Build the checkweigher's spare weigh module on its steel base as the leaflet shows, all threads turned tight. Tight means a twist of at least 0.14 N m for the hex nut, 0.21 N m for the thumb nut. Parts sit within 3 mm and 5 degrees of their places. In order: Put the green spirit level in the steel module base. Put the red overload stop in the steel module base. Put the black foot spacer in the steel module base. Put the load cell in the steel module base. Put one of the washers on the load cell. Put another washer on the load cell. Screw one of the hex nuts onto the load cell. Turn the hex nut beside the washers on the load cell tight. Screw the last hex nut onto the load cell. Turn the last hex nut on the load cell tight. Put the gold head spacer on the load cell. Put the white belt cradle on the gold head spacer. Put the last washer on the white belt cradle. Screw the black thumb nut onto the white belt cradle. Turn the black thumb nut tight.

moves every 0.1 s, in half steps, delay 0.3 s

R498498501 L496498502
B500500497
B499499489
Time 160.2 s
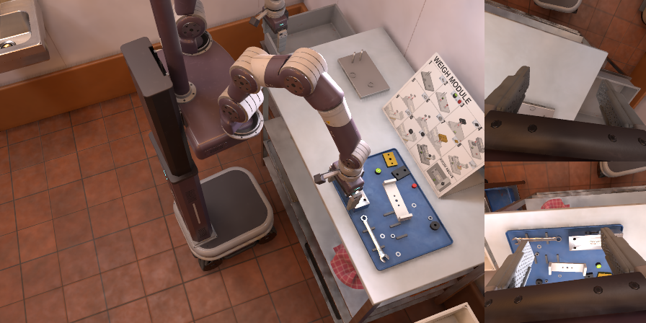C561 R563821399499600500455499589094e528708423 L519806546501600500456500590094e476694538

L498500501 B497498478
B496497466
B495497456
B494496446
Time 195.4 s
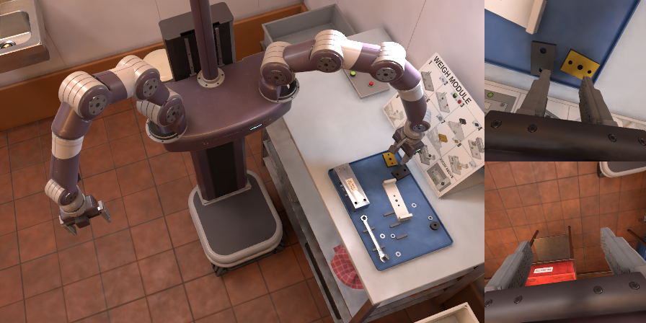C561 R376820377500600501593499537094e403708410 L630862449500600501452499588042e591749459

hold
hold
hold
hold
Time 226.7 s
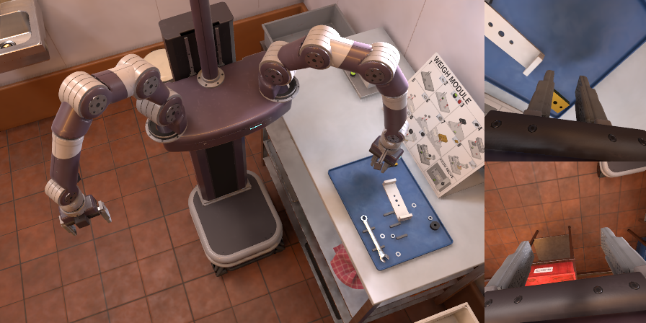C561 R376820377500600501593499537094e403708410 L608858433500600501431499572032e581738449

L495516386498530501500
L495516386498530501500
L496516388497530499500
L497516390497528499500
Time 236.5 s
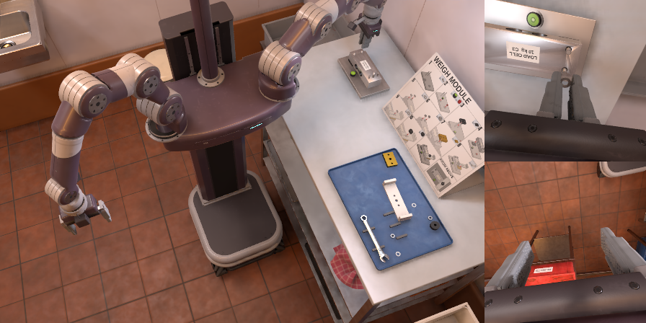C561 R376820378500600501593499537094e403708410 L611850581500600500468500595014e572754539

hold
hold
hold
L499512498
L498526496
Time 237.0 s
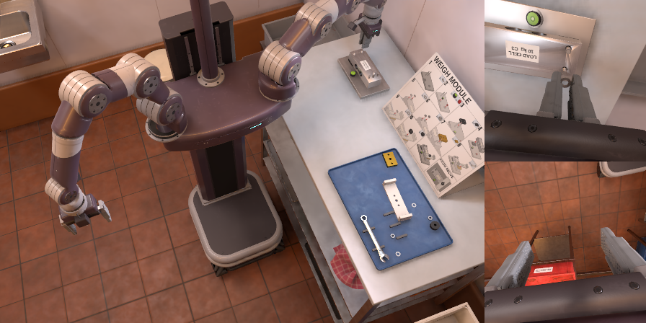C561 R376820378500600501593499537094e403708410 L611850581500600500468500595014e572754539

L498528496
L501520497
L501516497
L499512498
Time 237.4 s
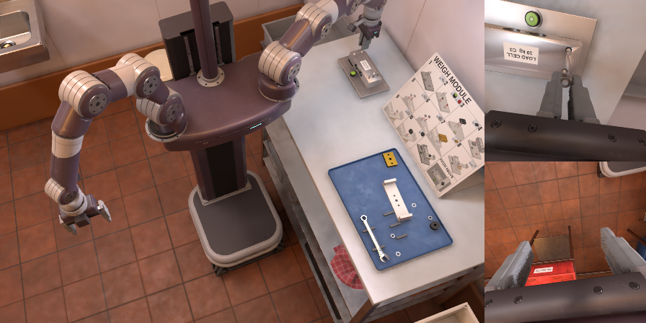C561 R376820378500600501593499537094e403708410 L611854581500600500468500595014e572758539

L499506498
hold
hold
hold
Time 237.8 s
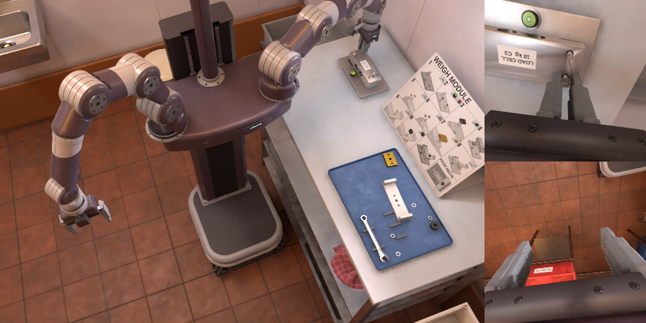C561 R376820378500600501593499537094e403708410 L611857581500600500468500595014e573760539

L500502500
L500506500
L500508500
L500508500
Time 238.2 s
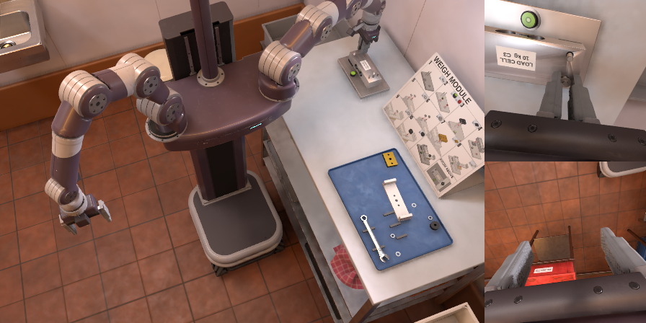C561 R376820378500600501593499537094e403708410 L611857581500600500468500595014e573761539

hold
hold
hold
L499500498500500500511
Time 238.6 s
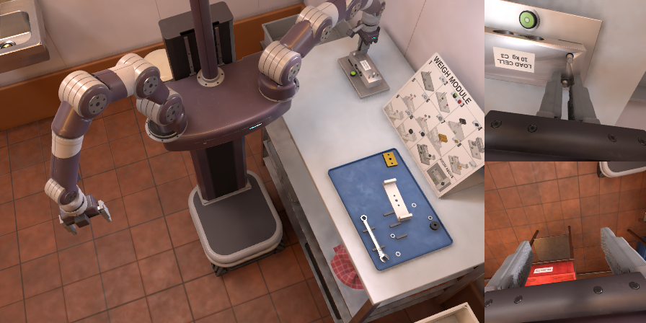C561 R376820378500600501593499537094e403708410 L611859581500600500468500595014e573762539

hold
hold
hold
L501486497
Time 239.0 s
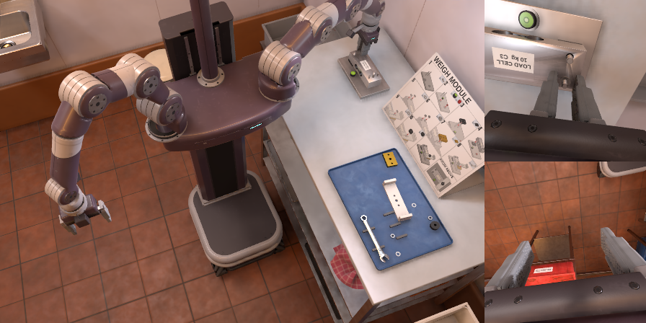C561 R376820378500600501593499537094e403708410 L611859581500600500468500595025e573762539

L501466497
L501438493500500500507
L502414486
L505418460500500500500
L511446423
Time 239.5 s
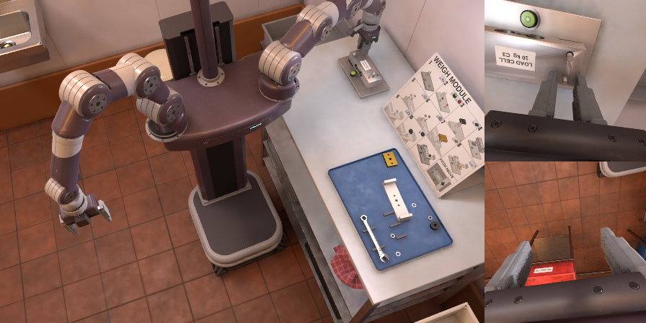C561 R376820378500600501593499537094e403708410 L611855581500600500468500595025e572756539

L515478395
L518498384
L517510382
L517514382
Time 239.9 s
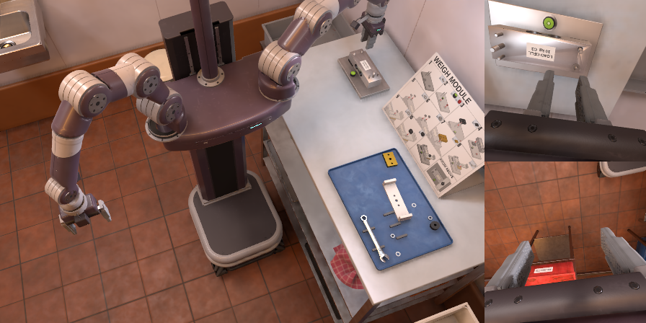C561 R376820378500600501593499537094e403708410 L613842570500600500468500595032e574740531

L516514383
L516512383
L517512382
L518514384
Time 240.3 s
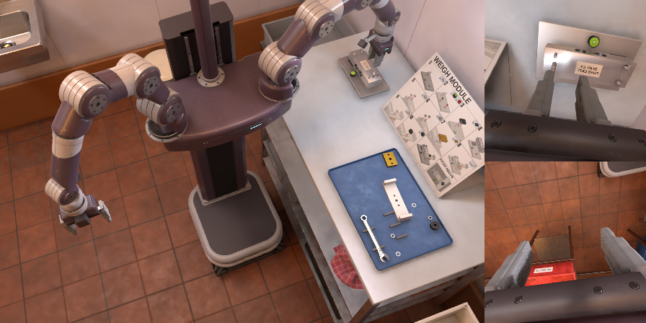C561 R376820378500600501593500537094e403708410 L617844546500600500468500595032e579735519

L517516385
L518514384500500500500
L518514384
L518514384
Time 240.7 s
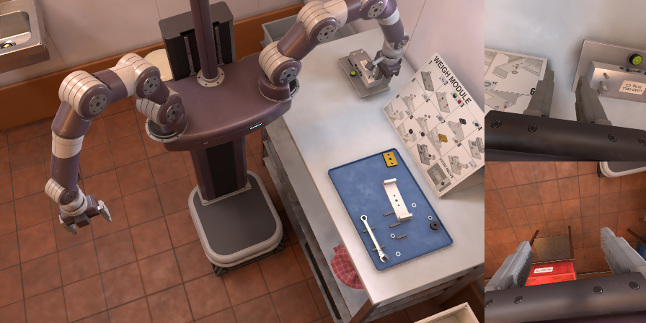C561 R376820378500600501593499537094e403708410 L620847522500600500468500595032e583733505

L517514385
L517514385
L517514385
L519514386
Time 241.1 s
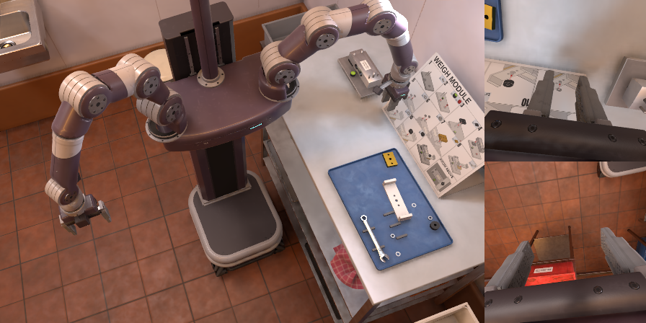C561 R376820378500600501593499537094e403708410 L624850498500600501468499595032e587735490

L519514386
L519514386
L519514386
L519514386
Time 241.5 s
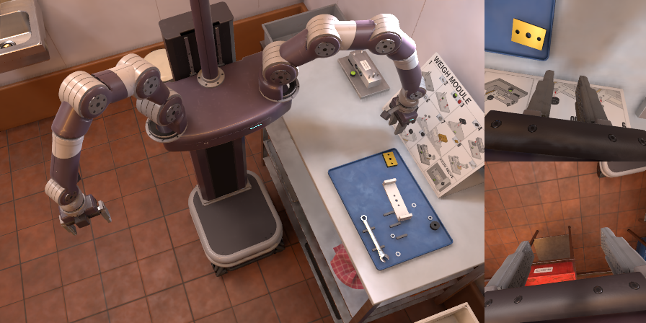C561 R376820378500600501593499537094e403708410 L628853474500600501468499595032e590739474

L518514384
L518514384
L519516386
L519516386
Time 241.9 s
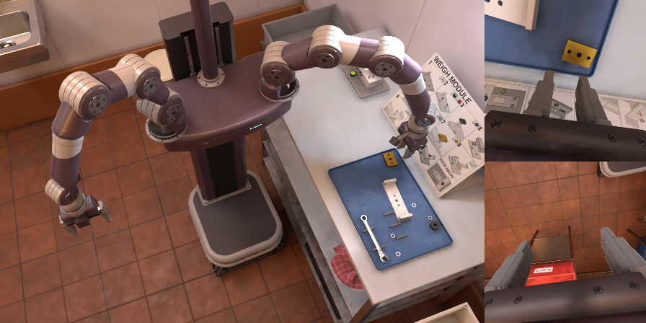C561 R376820377500600501593499537094e403708410 L632856450500600501468499595032e590746460

L517520389e497566439
Re501500502 L517528395e495582445
L513538422
L506544462
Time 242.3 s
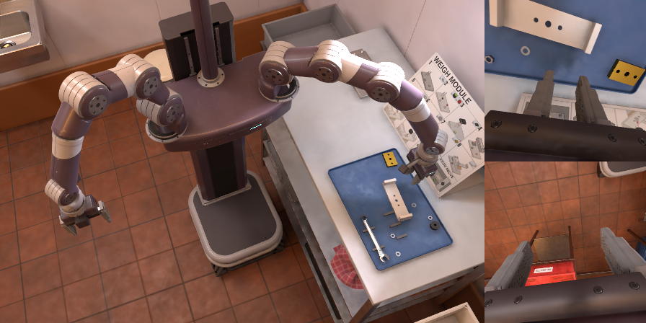C561 R376820377500600501593499537094e403708410 L636859426499600500468499595032e589758447

L501536488
hold
hold
hold
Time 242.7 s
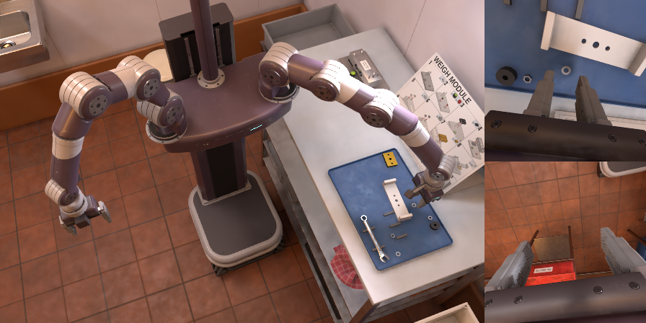C561 R376820377500600501593499537094e403708411 L638867412499600500468499595032e588773442

hold
hold
hold
L500498504
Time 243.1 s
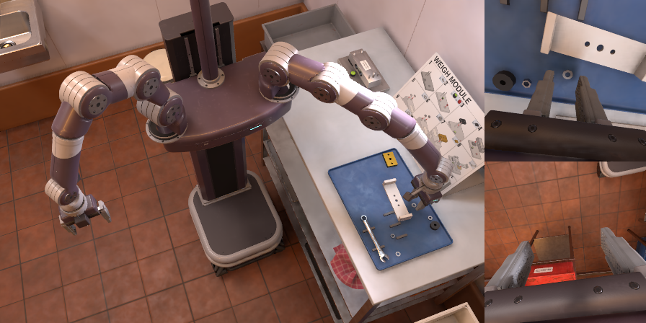C561 R376820377500600501593499537094e403708411 L638868412500600500468500595032e588773442

hold
hold
hold
L496514506500500500497
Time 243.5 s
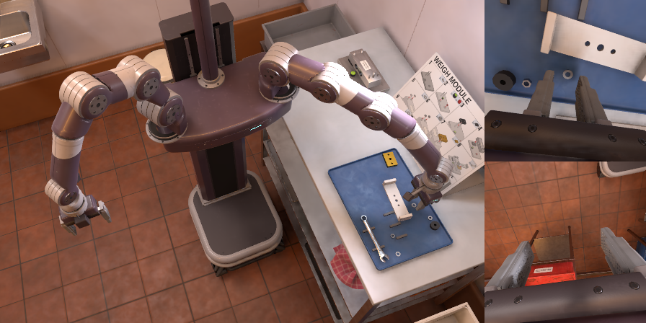C561 R376820377500600501593499537094e403708411 L638868412500600500468500595032e588773442

L497526508
L497530508500500500497
L500524504500500500497
L499518503500500500497
L498512501500500500497
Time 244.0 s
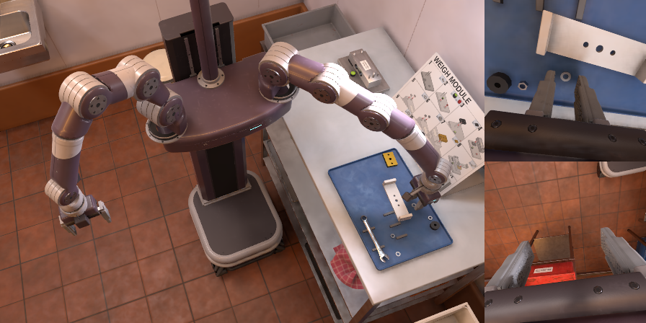C561 R376820377500600501593499537094e403708411 L638872413500600500468500595028e588778442

L498506501499500498497
hold
hold
hold
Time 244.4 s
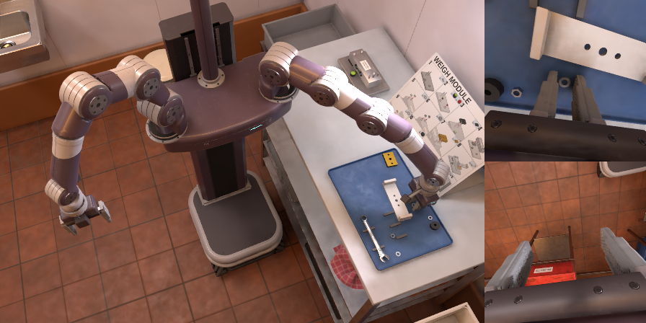C561 R376820377500600501593499537094e403708411 L638875413500600500468500595022e587782443

hold
L499502503501500502497
hold
L499502503500500500497
hold
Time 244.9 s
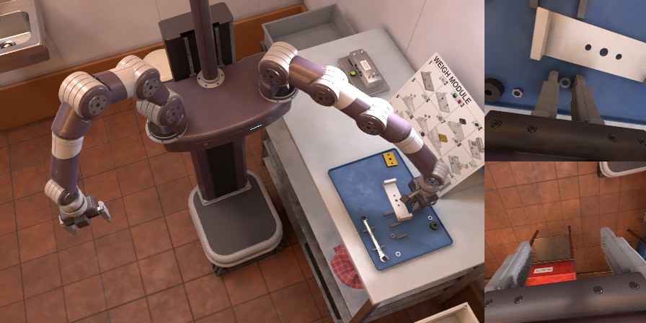C561 R376820377500600501593499537094e403708411 L638875413500600500468500595018e587782443

L496502502500500500497
hold
hold
hold
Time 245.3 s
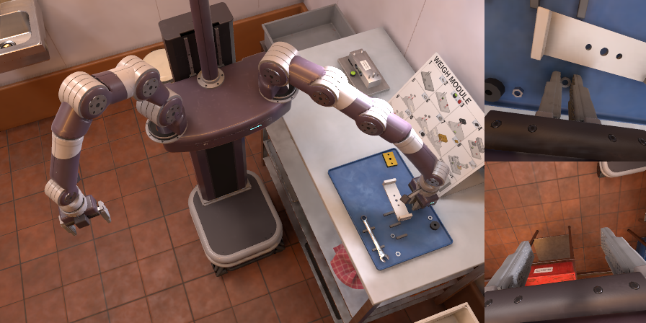C561 R376820377500600501593499537094e403708411 L638875413500600500468500595014e587781443

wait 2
L498480501
L496458506
L494436528
L486430554
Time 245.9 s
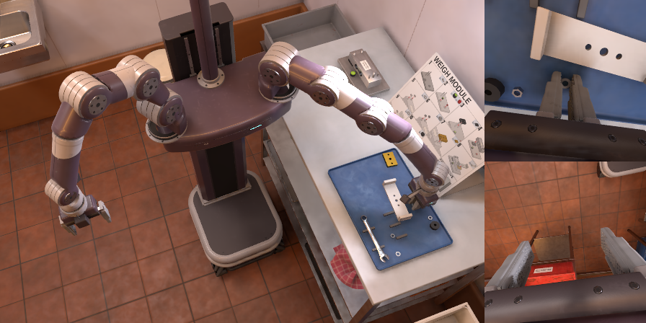C561 R376820377500600501593499537094e403708411 L638875414500600500468500595014e587780443

L481442583
L475462602
L473476612
L475480613
